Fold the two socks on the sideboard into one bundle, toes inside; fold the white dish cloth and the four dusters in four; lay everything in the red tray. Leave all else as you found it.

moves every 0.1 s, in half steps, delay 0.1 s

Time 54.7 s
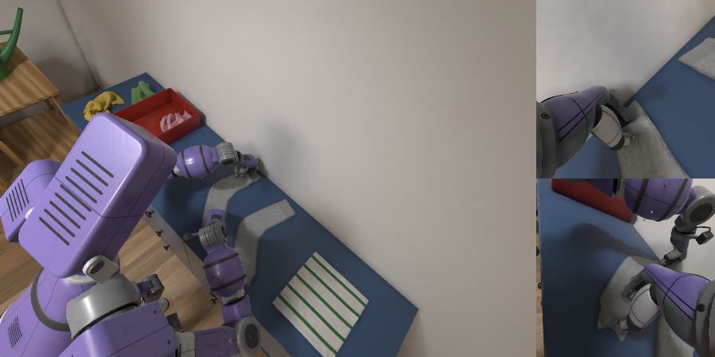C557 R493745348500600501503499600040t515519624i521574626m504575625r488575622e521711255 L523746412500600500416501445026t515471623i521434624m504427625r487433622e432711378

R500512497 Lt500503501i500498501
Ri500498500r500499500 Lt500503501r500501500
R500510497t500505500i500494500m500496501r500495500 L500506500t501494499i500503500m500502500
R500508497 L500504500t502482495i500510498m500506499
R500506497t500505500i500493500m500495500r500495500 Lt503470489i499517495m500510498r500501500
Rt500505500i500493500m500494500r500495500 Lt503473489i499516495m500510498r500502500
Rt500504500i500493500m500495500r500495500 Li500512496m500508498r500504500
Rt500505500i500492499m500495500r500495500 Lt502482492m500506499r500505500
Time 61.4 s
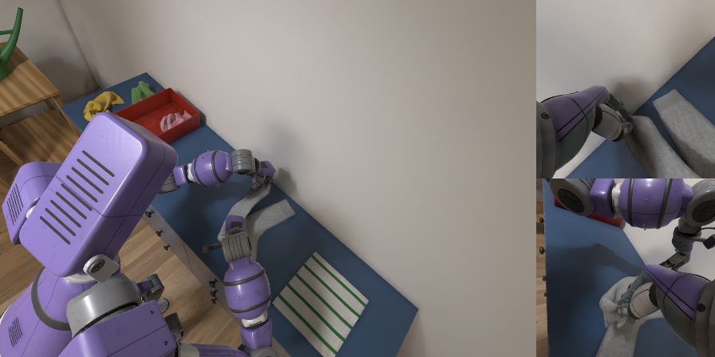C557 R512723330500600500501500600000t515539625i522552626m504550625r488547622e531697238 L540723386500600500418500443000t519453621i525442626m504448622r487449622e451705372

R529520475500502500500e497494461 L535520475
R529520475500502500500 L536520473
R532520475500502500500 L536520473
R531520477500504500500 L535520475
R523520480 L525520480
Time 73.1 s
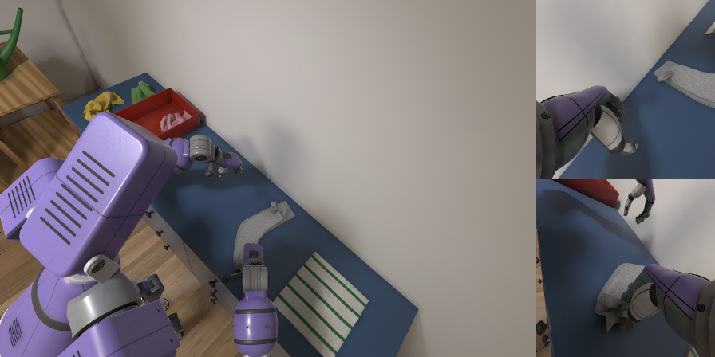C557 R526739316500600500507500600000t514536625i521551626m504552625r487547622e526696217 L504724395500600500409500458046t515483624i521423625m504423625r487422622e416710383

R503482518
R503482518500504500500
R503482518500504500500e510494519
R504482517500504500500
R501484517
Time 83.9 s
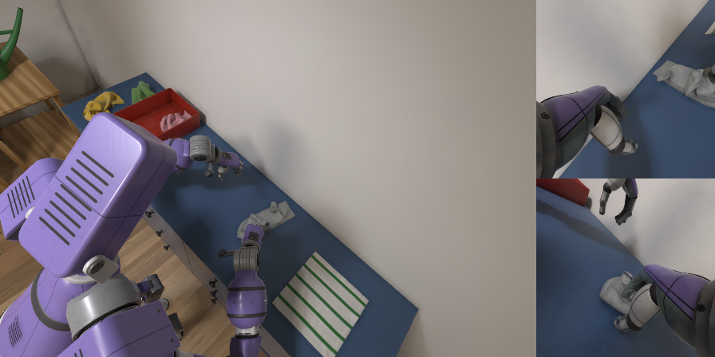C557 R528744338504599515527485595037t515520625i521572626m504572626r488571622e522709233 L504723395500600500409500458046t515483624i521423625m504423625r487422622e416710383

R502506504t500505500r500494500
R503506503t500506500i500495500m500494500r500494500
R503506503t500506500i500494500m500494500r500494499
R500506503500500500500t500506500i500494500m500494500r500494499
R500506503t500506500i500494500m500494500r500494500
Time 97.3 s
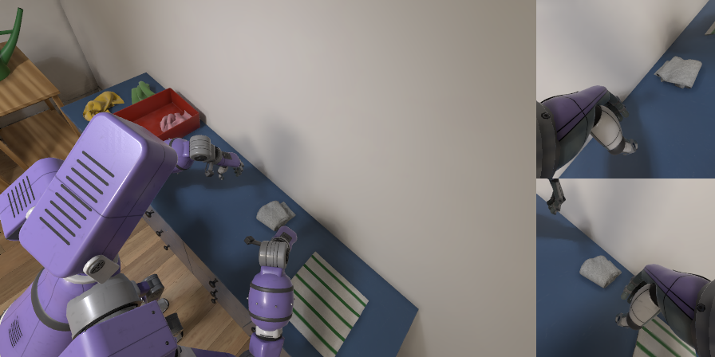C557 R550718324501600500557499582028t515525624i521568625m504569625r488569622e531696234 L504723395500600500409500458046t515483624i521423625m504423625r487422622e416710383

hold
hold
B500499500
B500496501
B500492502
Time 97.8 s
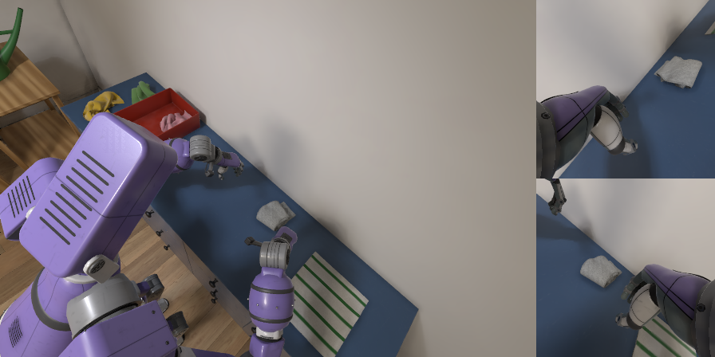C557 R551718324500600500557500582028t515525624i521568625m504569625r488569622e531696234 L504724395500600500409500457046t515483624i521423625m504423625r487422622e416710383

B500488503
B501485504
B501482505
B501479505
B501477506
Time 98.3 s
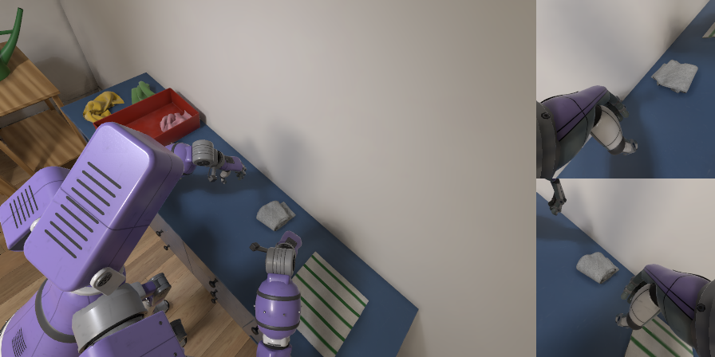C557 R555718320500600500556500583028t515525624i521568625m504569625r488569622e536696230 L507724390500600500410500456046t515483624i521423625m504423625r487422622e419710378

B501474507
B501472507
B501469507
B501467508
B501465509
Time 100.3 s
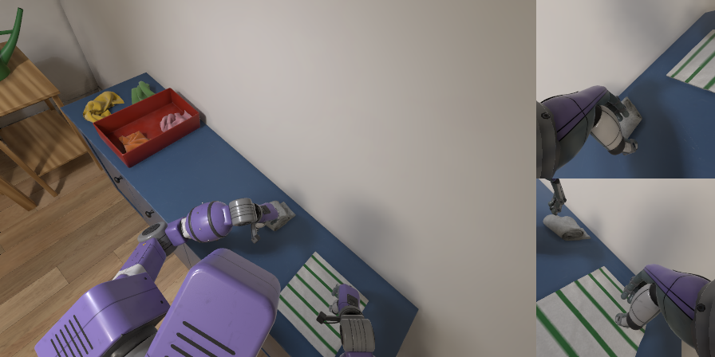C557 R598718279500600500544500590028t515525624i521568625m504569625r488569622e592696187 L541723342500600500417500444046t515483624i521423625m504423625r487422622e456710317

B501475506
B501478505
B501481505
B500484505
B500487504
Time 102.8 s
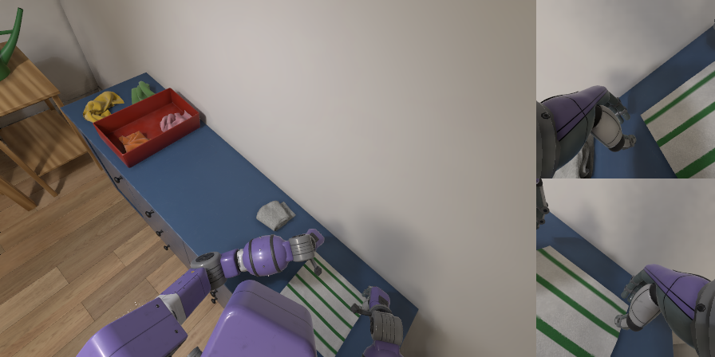C557 R630734283499600500562500578034t515522624i521571625m504571625r488572622e600700191 L585735327499600499428499430032t515476624i521429626m504429626r487428622e496711299

R544530520500512500500 L568524485501490498500
R526528512498508499500 L542524491t500501500
R507526504 L513524498
R499526502501500498500 L500526500
R500524500 L498524499
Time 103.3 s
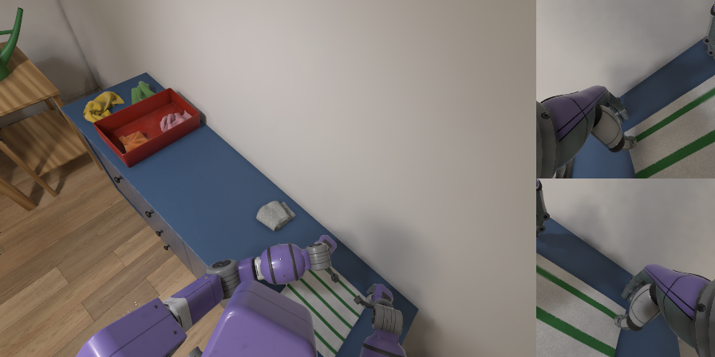C557 R637742287500600499568501573034t515522624i521571625m504571625r488572622e599700197 L597741324500600500432500427034t515477624i521429625m504428626r487428622e508708293

R500518500 L500520500
R500512500 L500514500
R500512500 L500510500
R500510500 L499510502
R498510499
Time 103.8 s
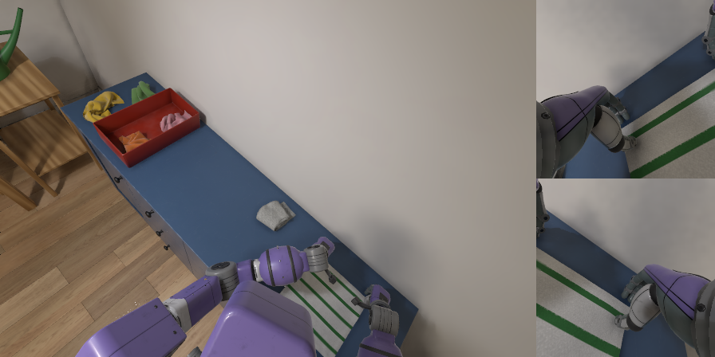C557 R637745287500600500568500573034t515522624i521571625m504571625r488572622e597702197 L597745324500600500432500427034t514478624i521429625m504428626r487428622e507709292

R500510500
R500510500 Lt501500500
hold
Rt501502500i500498500m500497500r500497500 Lt501498500i500503500m500504500r500503500
R498510499t501504500i500496500m500495500r500495500 L498508499t500496501i500505500m500506500r500505500
R498510496i500496500m500495500r500495500 L497508497i500505500m500506500r500505500
R497510495i500496500m500495500r500494500 L496508499t501496500i500505500m500506500r500505500
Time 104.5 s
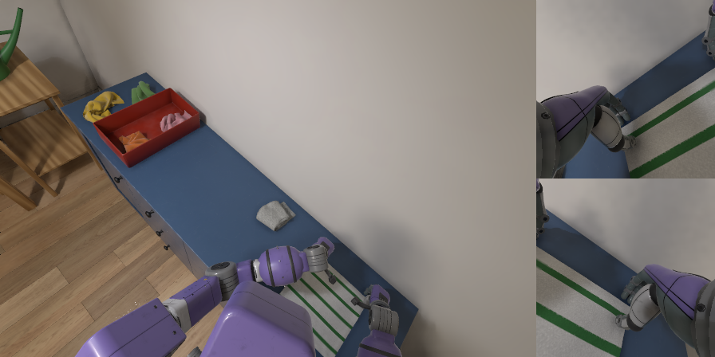C557 R637745287500600500568500574029t514524624i521569625m504568625r488568622e597702198 L597745324500600500432500427028t514476625i521432625m504433626r487431622e507709292

R497510495t501503500i500496500m500495500r500494500 L496510499t501494500i500505500m500506500r500505500
R495510496t501503501i500496500m500495500r500494500 L496510499t501494500i500505500m500506500r500505500
R497510497i500496500m500495500r500494500 L495510496i500506500m500506500r500505500
R498510496t501503501i500496500m500495500r500494500 L494510498t501494500i500506500m500506500r500505500
R497510495t501504500i500496500m500495500r500494500 L496510499t501494500i500506500m500506500r500505500
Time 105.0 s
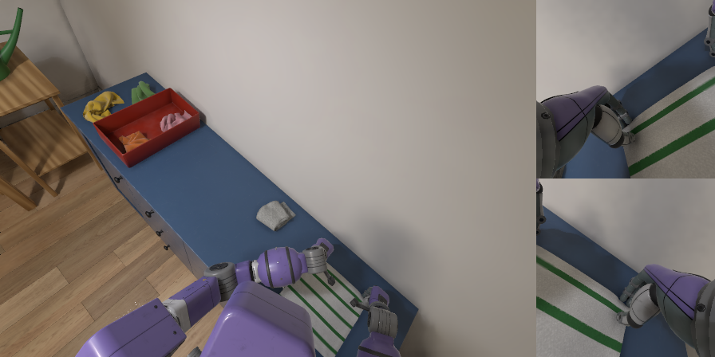C557 R636745286500600500568500574016t514529624i521562625m504560626r488558622e597702196 L595745323500600500432500427012t514469625i521441626m504443626r487440622e506710291

R497510495t501505500i500495500m500494500r500494500 L496510499t501494500i500506500m500506500r500505500
R497510495t501504500i500495500m500494500r500494500 L497510497t500493499i500506499m500507499r500505500
R497510495t501504500i500495500m500494499r500494500 L497510497t500492499i500507499m500507499r500505500
R497510495t501504500i500495500m500493499r500494499 L495510496t500498499i500507499m500507499r500506500
R497510495t501504500i500494499m500492498 L493510496t501495499i500504499m500504498r500507500
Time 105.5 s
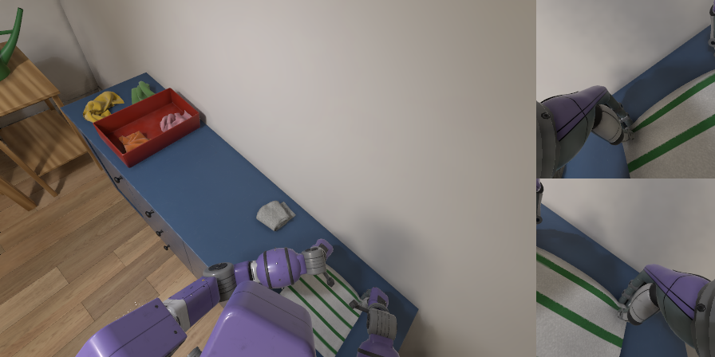C557 R635745285500600500568500574007t515534624i521557626m504555627r487550622e597703195 L595745322500600500432500427005t514466625i521445627m503447627r487447622e505711291

R495512496t500499500i500493499m501496498 Lt502481494i499511495m501509495
R495512496i500493499 Lt504468487i498518492m502512493
Ri500493499 L497510500t505461481i498520490m502513493
Rt500499500m500498499 Lm501513493
Rt501512496i499491496m500494497
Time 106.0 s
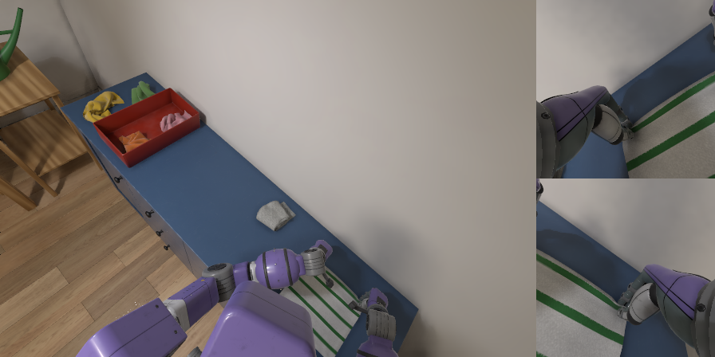C557 R634745284500600500568500574002t516535624i522553626m504553626r487547621e597703194 L594745321500600500432500427000t513463625i519449626m503450626r487453622e504712291

R500510497t502525490i498484492m500491495 Li499522489
Rt504534484i497480489m501489494
Ri497480490m501489495
Rt504534484
Lt505464482
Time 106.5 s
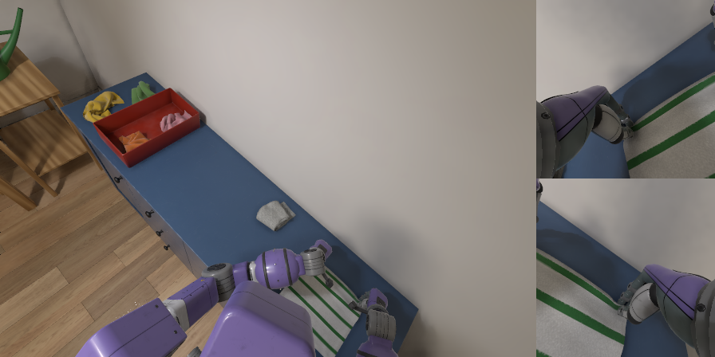C557 R634745284500600500568500574000t516538623i522553626m503550625r487547621e597703194 L594745321500600500432500427000t514462624i521448626m503450626r487453622e504712291

Ri497476489m502488494
R501500498501500498500t504533484e505496494 L498500499500500500500
R500484497503500497500 L498482499504500498500
R497468495505500494500t504534483 L495468496507500495500e489498509
R495462493507502492500i497475488m502487493 L492462493507500492500
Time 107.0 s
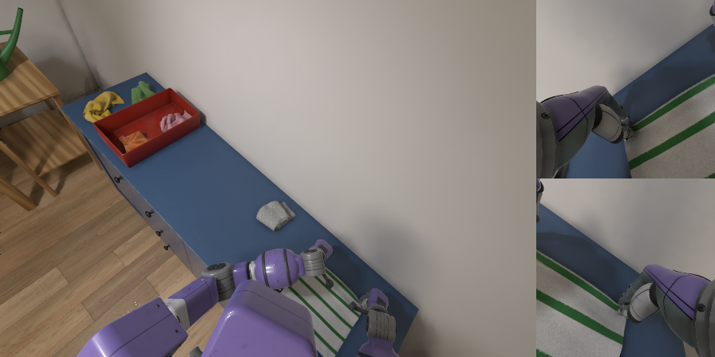C557 R634743284502600502568498574000t515538624i522553626m503550626r487547621e598703192 L594743321501600502432502427000t515462624i522447626m503450626r487453622e504712291

R492466491505500494500 L489466491505500494500
R491470486507500495500 L489470488507500495500
R488468484507500495500 L488468487507500495500
R485470484505500494500 L485472484505500494500e481498518
R483472483505500494500 L482474481505500494500e478496523
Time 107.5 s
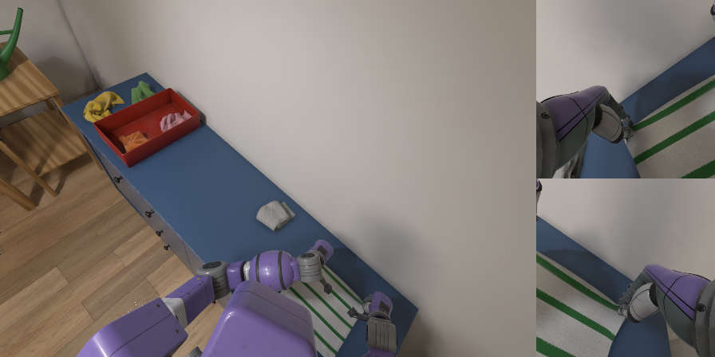C557 R631733281507599508568489573000t516539624i522553626m505550626r487547621e599702186 L591733318508599508432511427000t515461624i522447626m503450626r487453622e500713293

R480476480507500495500 L480476480507500495500e480500514
R480476477508500494500 L480476477507500495500e483510498
R478480476505500494500 L478478476505500494500e484518488
R475482473505500494500 L477480475505500494500
R475484473507500495500 L474484475507500495500
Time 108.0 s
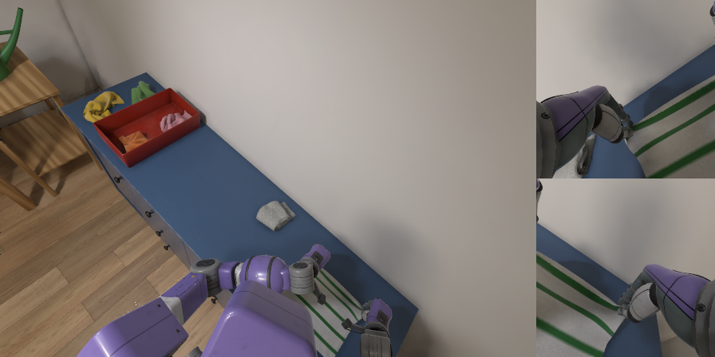C557 R625726274514598515567479572000t516539624i522553626m505551626r487547621e599702176 L585726312514598515433520428000t515461624i522447626m503450626r487453622e493716294

R474486472507500495500 L474488472507500495500
R474490472505500494500 L472490471505500494500
R472492471505500494500 L472492471505500494500
R472496471505500494500 L472496471507500495500
R471498469507500495500 L472498471507500495500
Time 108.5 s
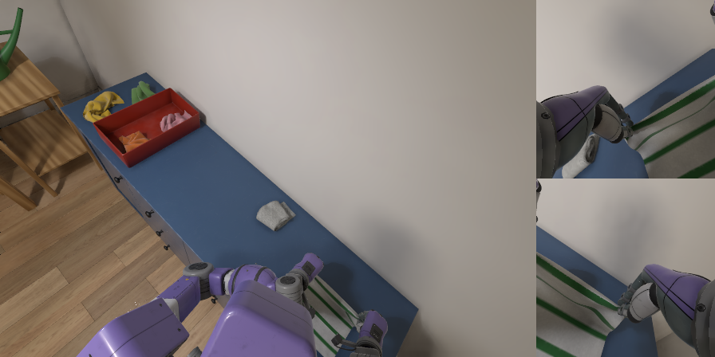C557 R618723267520596521565471570000t516539624i522553626m505551626r487547621e597703166 L578723304520596521435528430000t515461624i522447626m503450626r487453622e487720292

R472500468507500495500e494494458 L472500471507500495500
R478502476504500495500e496492468 L477502475504500495500
R489502488 L488502487503500497500
hold
R500502500500500500500
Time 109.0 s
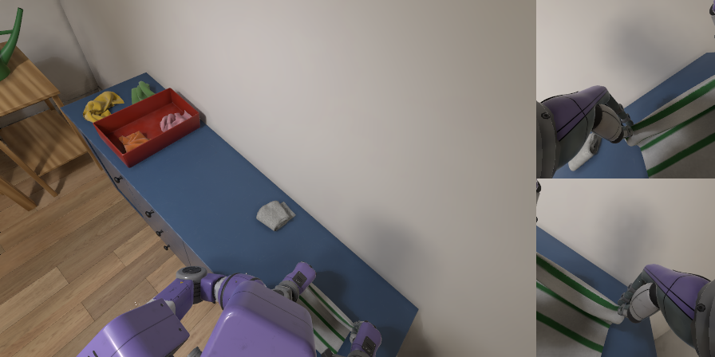C557 R614723262522594524564467569000t516539624i522553626m505551627r487547621e596702159 L573723299523594524436533431000t515461624i522446626m503449626r487453622e483722291

hold
hold
hold
hold
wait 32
R489504488503500497500 L489504488503500497500
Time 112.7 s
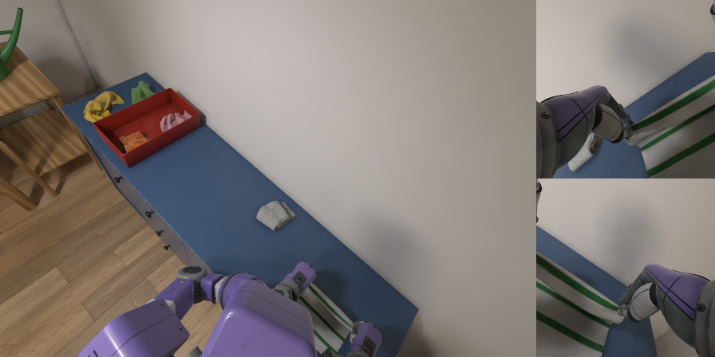C557 R614723262523594524564467569000t516539624i522553626m505551627r487547621e596702159 L573723299523594524436533431000t515461624i522446626m503449626r487453622e483722291

R477508475505500494500 L477508475507500495500
R472510468508500494500 L472510468507500495500
R472512471508500494500 L472512471505500494500e470512492
R475516473505500494500 L475518473507500492500e467510492
R477520475505500494500 L476520476508500494500
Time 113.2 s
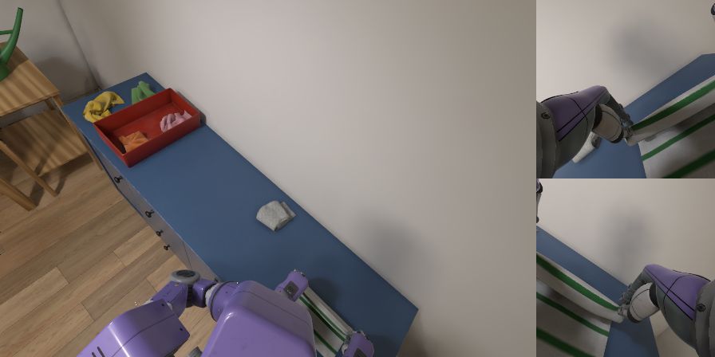C557 R608726255527592529562460567000t516539624i522553626m505551627r487547621e593702151 L568726293527592529437540433000t515460624i522446627m503449627r487453622e477725288

R478522476505500494500 L477520475507500495500
R480524477507500495500 L480524477505500494500
R483526480507500495500 L481526479505500494500
R483528483507500492500 L483528483507500495500
R485530484507500492500 L485530484508500494500
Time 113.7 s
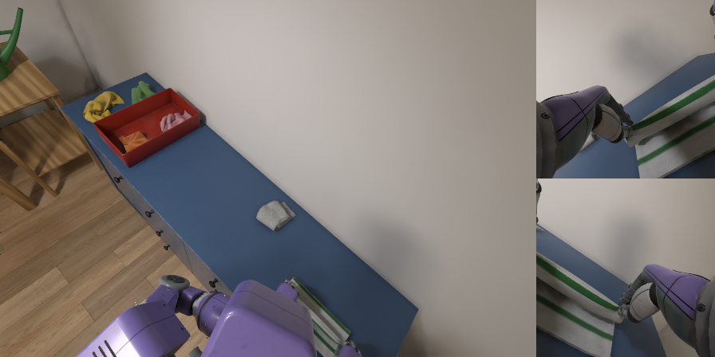C557 R603732250532588535560453565000t516539624i522553626m505551627r487547621e587703143 L562732287532588534440547436000t515460624i522446627m503449627r487453622e468728284

R486530485505500494500 L486532485507500492500
R489530488505500494500 L489530488505500494500e476502495
R492534491507500495500 L491532492507500495500e479500497
R494534495507502495500 L494534495507500495500e481502494
R495532496505502494500 L497532497505500494500e482502493
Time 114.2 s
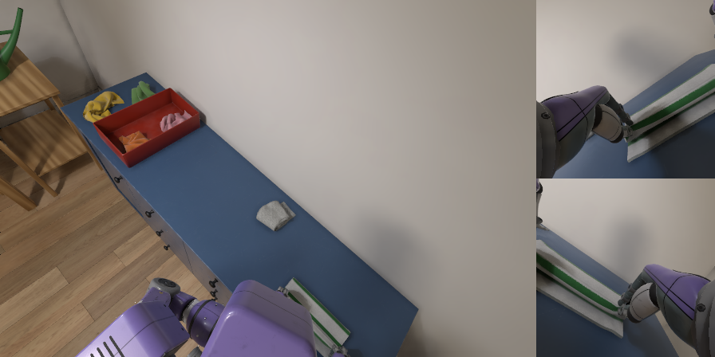C557 R600740246537584540557446562000t516539624i522553626m505551627r487547621e581705137 L559740284537584540443554439000t515460624i522446627m503449627r487453622e461729282

R497520497504500495500 L498520499e488500495
L498506499501500498500e497500497
hold
hold
R503500500t504533484 L500500503t505467483i497524489
R503498500t502522490i498486494m499494495r499506501 L500498503t503478489i498514493m502506495r499494501
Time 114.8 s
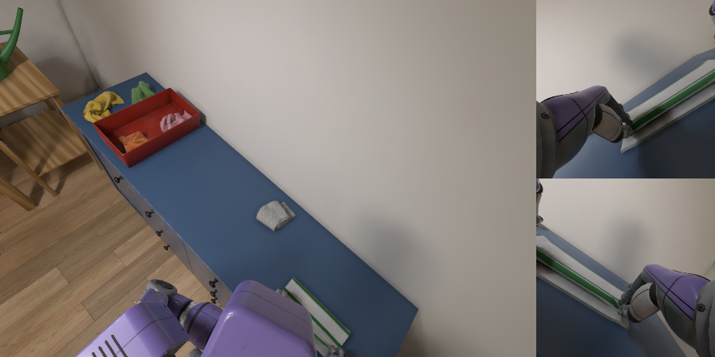C557 R599743246539582542556443560000t516539624i522553626m505551627r487547621e577708137 L559743283539582542444557440000t515460624i522446627m502449627r487453622e458730281

Rt500501498i499504498m498509498r499514502 L500496503t501500498i499497498m501491498r500487501
R502496501t499485501i500516500m499516500r500524502 L500496500t500517501i499485499m501484500r500478500
R500494500t500481501i500517500m500520500r500517500 L500494500t500520501i499484499m501480500
R500494500t500482501i500516499m500514499r501508498 Lt500520501i499485499m501485499r501490499
R500496500t500491500i500506499m500506499r501504499 L500496500t500509500i500494500m500494499r500495499
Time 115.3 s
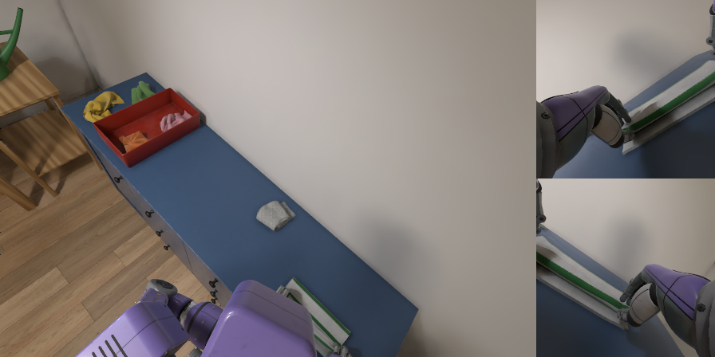C557 R599742246539582542556443560027t515527624i521568626m504569626r487569623e578707137 L559742284539582542444557440028t515474624i521431625m504431626r487431622e458729281

R500498500t500494501 L500496500i500499500
Rt500495501r500503500 Li500502500m500501500r500498500
R500500500i500499500 Lt499503501m500501500
hold
hold
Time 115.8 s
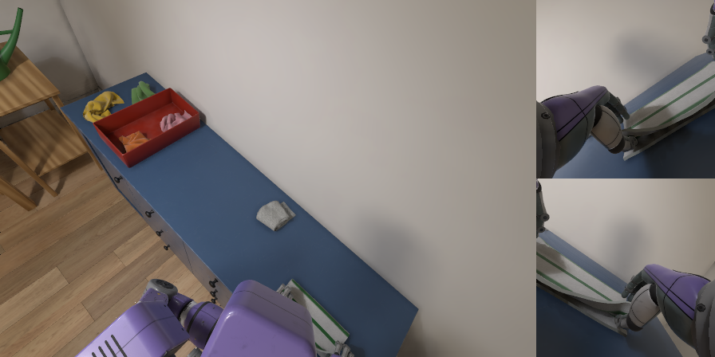C557 R599742246539582542556443560034t515522624i521571625m504572625r487572622e578707137 L559742284539582542444557440035t515479624i521429625m504428625r488428622e458729281

Lt499502500
R500492500499500502500 L500492500499500502500
R502476501495500506500e522482506 L502476501495500506500t500501500
R502466501493500508500e530476508 L502464501492500506500
R502462501491500508500t500502500 L502462501491500508500t500498500
R507462504488500511500t500503500 L499464513490502512500
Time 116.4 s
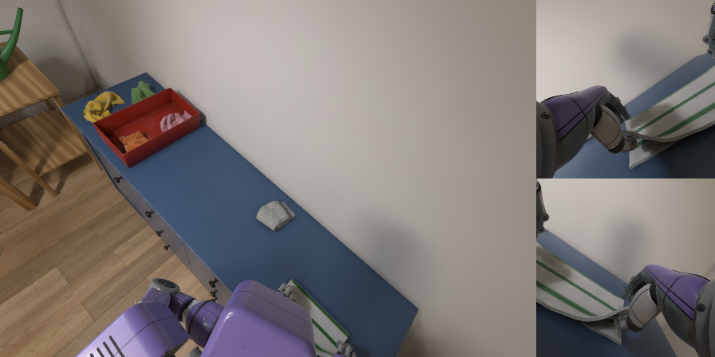C557 R599737246535585539558448562037t515519625i521571625m504572625r487572622e583703138 L559736284536585538442552438036t515480624i521429625m504428625r488428622e462729282

R520462507484500515500 L497464531486510517500
R528466508480500517500 L492466543483516520500t500499500e506466558
R530464508480500517500 L491464547482518521500
R530464508480500520500 L492464546482518521500
R530464508480500520500 L492464546482520521500
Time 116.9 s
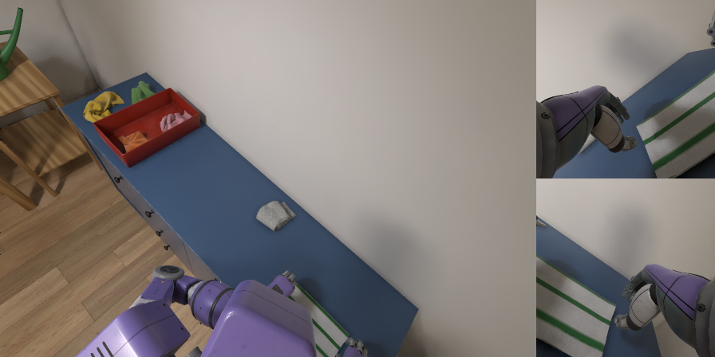C557 R604728247524594526564465568034t515522625i521571625m504572625r487572622e592698143 L557728291526594524429535438034t515478624i521429625m504428625r488428622e464723292

R520472507484500515500 L494472534486516517500
R509484505 L497484516
hold
hold
L500500500
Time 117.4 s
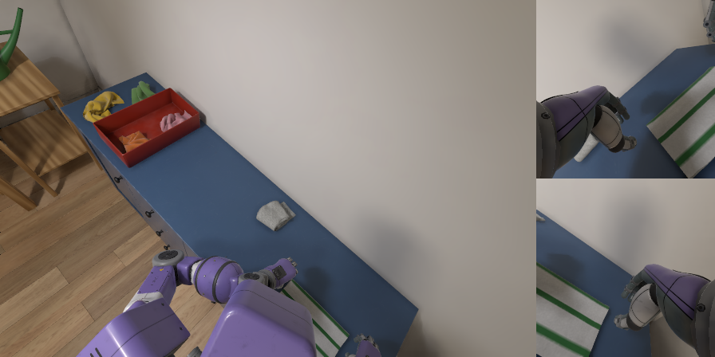C557 R608722248514598515567479572034t515522625i521571625m504572625r487572622e597694150 L556722298517598512420520444034t515478624i521429625m504428625r488428622e466717301

R508494499 L509502492499508502500
R522482496500504500500 L524504478499522504500
R533474492500508500500 L534506466499530504500
R536472492500508500500 L537506463499532504500
R538472493500508500500 L540504463498534506500
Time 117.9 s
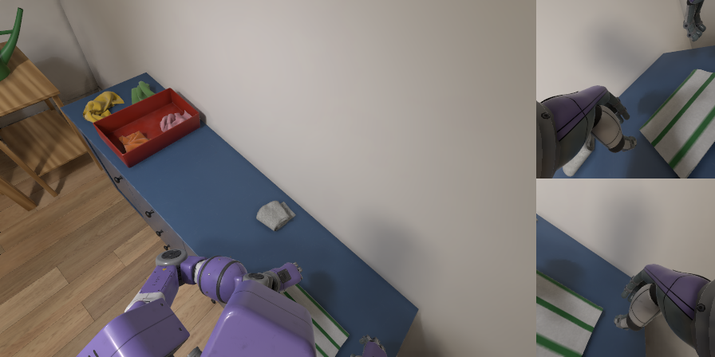C557 R612719247515598515569479570034t515522625i521571625m504572625r487572622e598692149 L560723294516598509413518455034t515478624i521429625m504428625r488428622e469716301

R538472493500508500500 L540504463498536506500
R535472493500508500500 L537506463498534506500
R535472493500506500500 L537506463498534506500e535486509
R535472493500506500500 L539506465498534506500
R535470493500508500500 L539506465499534504500
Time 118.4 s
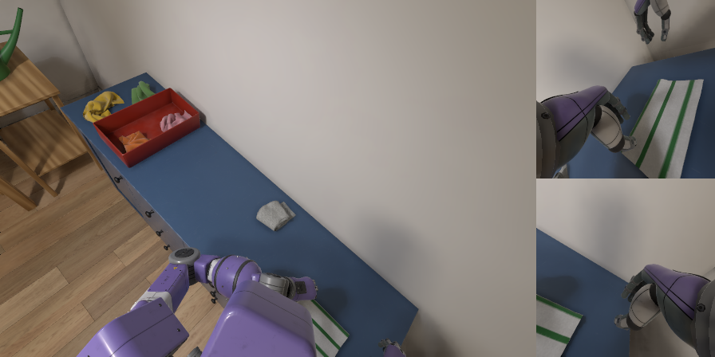C557 R622711245515598514574480565034t515522625i521571625m504572625r487572622e600688149 L571725283512599503402512486034t515478624i521429625m504428625r488428622e478713303

R538470493500508500500 L538504462499536504500
R538472493500508500500 L539504465498534506500
R528476495500506500500 L538510462498532506500
R518484500500504500500 L539516455500532506500
R511490502 L540520450503530505500
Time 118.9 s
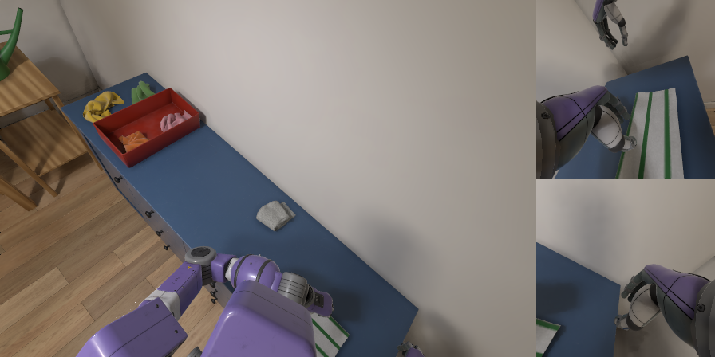C557 R632704244516598513578480560034t515522625i521571625m504572625r487572622e602686151 L581726273506600499402506518034t515478624i521429625m504428625r488428622e491710302

R510492504500502497500 L540520450502530504500
R510492504 L540522450502530504500
R509492505500502500500 L540522450503530505500
R510490504 L540520450503530505500
R509490502500502500500 L540520450502530504500
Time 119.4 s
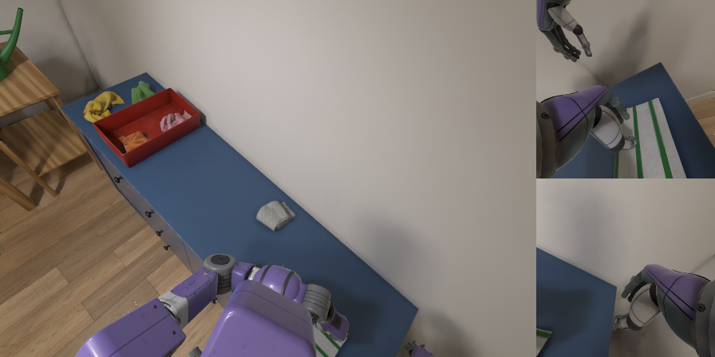C557 R635701245517598512579479558034t515522625i521571625m504572625r487572622e603686154 L592732260500600501411500545034t515478624i521429625m504428625r488428622e505707296

R509490502500502500500 L540522450502530504500
R510492504500502500500 L540522450503530505500e556466469
R507494504 L531522461503524503500e544464483
L514522483502512501500e520480496
L501524498e502496504
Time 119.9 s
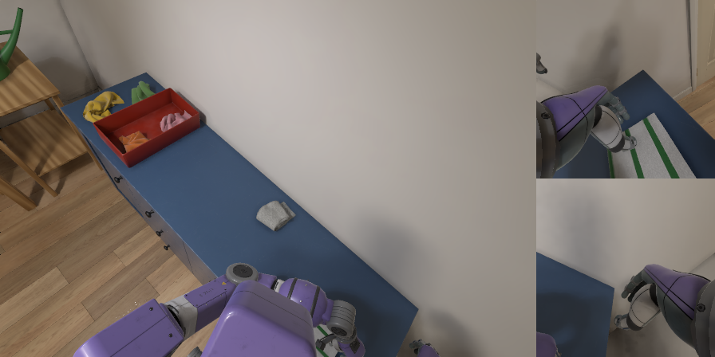C557 R637699245517598512580480557034t515522625i521571625m504572625r487572622e604686156 L603739246496600504427494568034t515478624i521429625m504428625r488428622e520699287

Re501494496 L499524502e496500505
L499522502e496498505
L500516500e498496506
L500512500e499496507
L500510500e500494506
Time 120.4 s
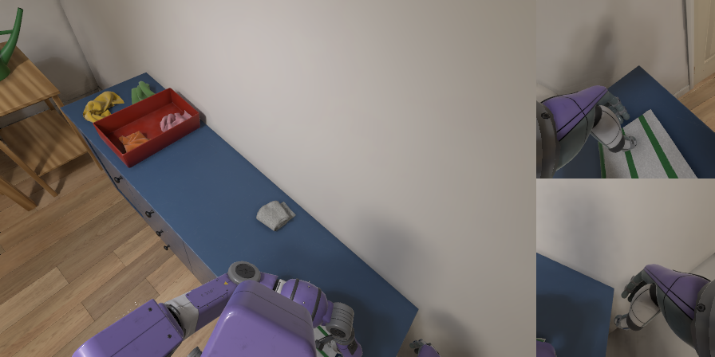C557 R637699245517598512580479557034t515522625i521571625m504572625r487572622e604685156 L603744246496600504427494569034t515478624i521429625m504428625r488428622e520699288

L500508500e500496503
L500506500e499500502
Le499502502
L500506500
hold
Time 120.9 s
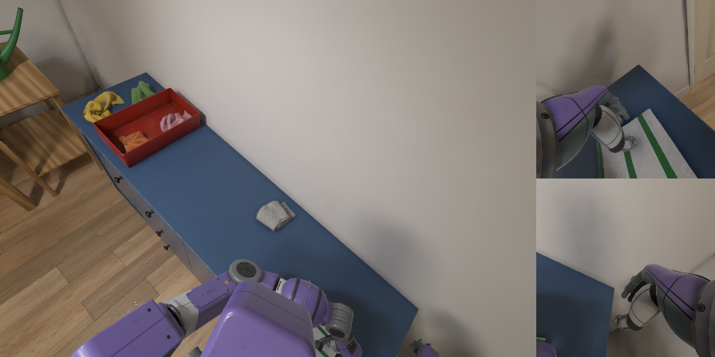C557 R637699245517598512580479557034t515522625i521571625m504572625r487572622e604685156 L603745246496600504427494568035t515478624i521429625m504428625r488428622e520698289

L499506502t500495500i500504500m500505500r500505500
L497506503
L496506505498500499500i500504500m500505500r500505500
L496506505t500495500i500504500m500505500r500505500
L496508505t500495500i500504500m500505500r500505500
L496508505t500495500i500504500m500505500r500505500
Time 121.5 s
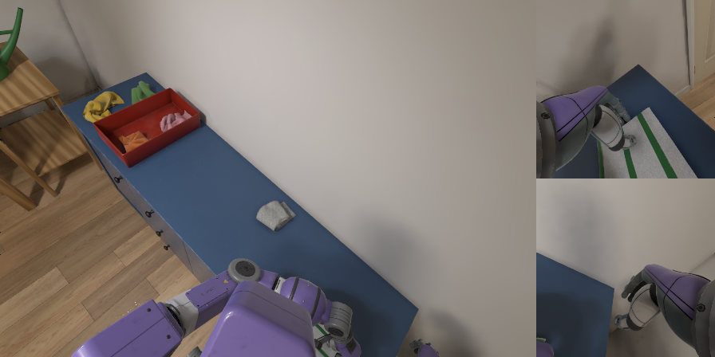C557 R637699245517598512580479557034t515522625i521571625m504572625r487572622e604685156 L602745247496600503427495568024t515474625i521434625m504435625r488435622e519698290

L495508503t500495500i500504500m500505500r500505500
L495508503498500499500t500495500i500504500m500505500r500505500
L496508505t500495500i500504500m500505500r500505500
L496508505t500494500i500504500m500505500r500505500
L495510503t500494500i500505500m500505500r500505500
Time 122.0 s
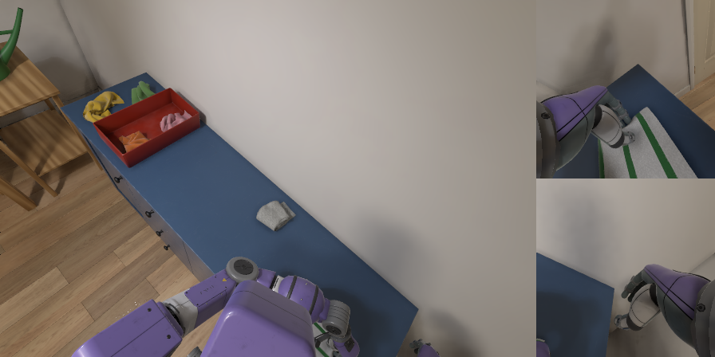C557 R637699245517598512580479557034t515522625i521571625m504572625r487572622e604685156 L601745248497600503427496568014t515469625i521440625m504442625r488442622e518698291

L495510503t500494500i500505500m500506500r500505500
L495510506t500499499i500505500m500506499r500505500
L495510506i500506500m500507499r500506500
L495510506498500499500i500506500m500507499r500505500
Li500507499
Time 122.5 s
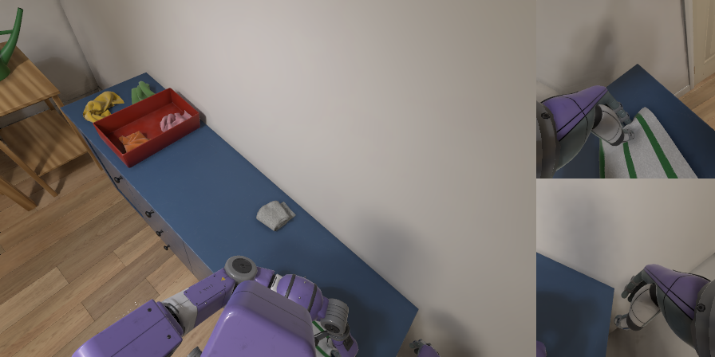C557 R637699245517598512580479557034t515522625i521571625m504572625r487572622e604685156 L600745249497600503427496569005t515466624i521445626m503447626r487450622e517699292

Lt500494499i500506498m501504498
Lt501479494i499513495m501507496
Lt503467486i498519491m502511493
Lt504463483i498521490m502513493
hold
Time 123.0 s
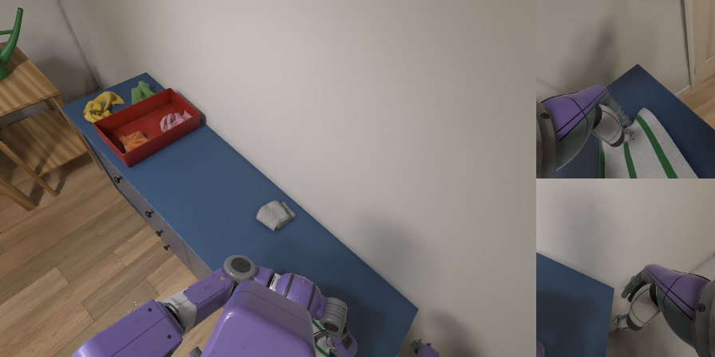C557 R637699245517598512580479557034t515522625i521571625m504572625r487572622e604685156 L600745249498600502427497568002t516467625i521450626m505450626r488453622e516699293

hold
Lt504464483i498523489
hold
L497496500497500497500
L495478503491500492500t504464482
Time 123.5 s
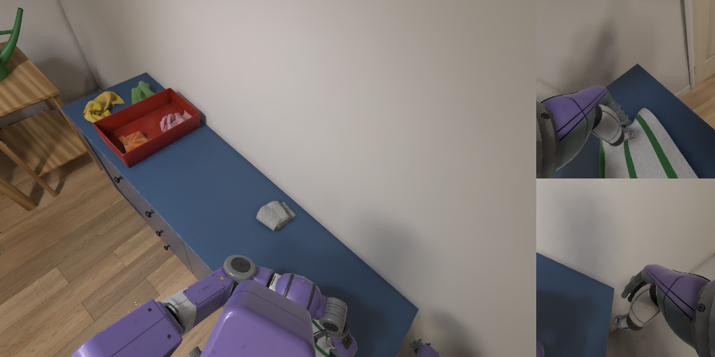C557 R637699245517598512580479557034t515522625i521571625m504572625r487572622e604685156 L600745249498600502427497568000t516465624i521449626m502453625r488453622e516699293

L495466506488500490500
L493462508491500492500i498524488
L491464508492500493500m503511494
L488466511495500493500
L485470514495500493500
